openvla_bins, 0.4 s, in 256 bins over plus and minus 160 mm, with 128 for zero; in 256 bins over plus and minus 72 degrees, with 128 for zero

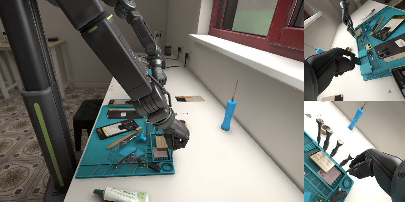R 65 139 530, -11 86 49, 97 -2 25, 1, tips 11 32 105, 21 47 106, 5 44 104, -8 34 52, -18 34 47. L 19 -51 849, -8 89 44, -38 -43 82, 0, tips 28 -65 79, 24 -89 104, 5 -33 54, -8 -32 49, -18 -31 46. Base. Camera 1180, 2 -89 -45

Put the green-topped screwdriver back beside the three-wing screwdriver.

127 128 128 128 128 128 21 127 124 129 128 132 129 128 130 128 128 128 128 128 128 128 128 128 128 128 128 128 0 128 128 128 128 128 128 128 128 128 128 128 128 128 128 128 128 128 128
